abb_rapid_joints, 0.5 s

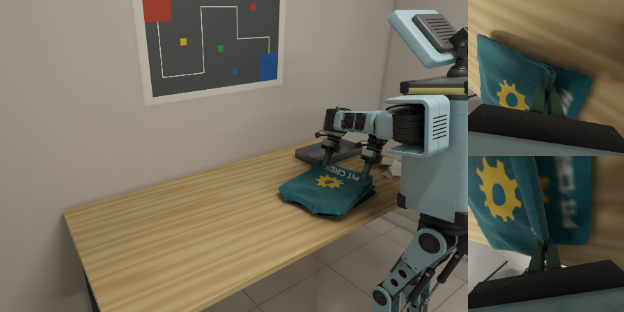R joints 89 20 -110 112 -105 48 81, 305 34 93, -9 41 -91, 21 -89 -42, 7. L joints 88 -1 -106 53 82 -94 -111, 504 81 89, -10 41 -91, 20 -88 -42, 7. Torso joints 510. Base. Camera -590 1231 779, 80 -46 -39, -50 -86 -2
T_ROB_R: MoveAbsJ [89.4,20.2,-110.4,111.6,-104.6,47.5,81.1], vmax, fine, tool0;
T_ROB_R: g_MoveTo 7.3;
T_ROB_L: MoveAbsJ [88.1,-1.1,-106.2,52.8,81.7,-94.1,-110.7], vmax, fine, tool0;
T_ROB_L: g_MoveTo 7.0;
Set_torso [510.2];
Set_base [0.0,0.0,0.0];

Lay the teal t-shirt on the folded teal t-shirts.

T_ROB_R: MoveAbsJ [89.5,20.9,-110.8,111.9,-104.7,46.6,80.7], vmax, fine, tool0;
T_ROB_R: g_MoveTo 4.4;
T_ROB_L: MoveAbsJ [88.1,-1.7,-106.2,52.1,81.6,-94.0,-110.7], vmax, fine, tool0;
T_ROB_L: g_MoveTo 4.8;
Set_base [0.0,0.2,0.0];
